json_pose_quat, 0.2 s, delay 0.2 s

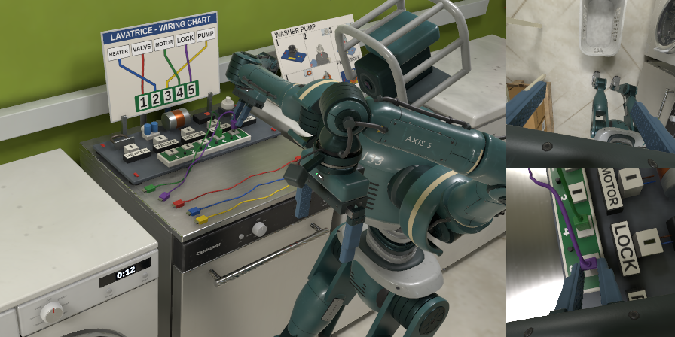R -6 -722 79, 50 9 -86, 17 -99 0, 19. L 418 294 477, 0 0 -100, 0 -100 0, 110. Base. Camera 950 920 1081, -45 -72 -53, -87 49 8
{"right": {"position": [-0.006, -0.722, 0.079], "rotation": [0.024, -0.962, -0.081, -0.260], "gripper": 0.019}, "left": {"position": [0.418, 0.294, 0.477], "rotation": [0.000, 1.000, 0.001, 0.000], "gripper": 0.110}, "base": [0.000, 0.000, 0.000]}

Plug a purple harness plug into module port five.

{"right": {"position": [-0.006, -0.722, 0.063], "gripper": 0.000}, "left": {"position": [0.418, 0.295, 0.476]}}
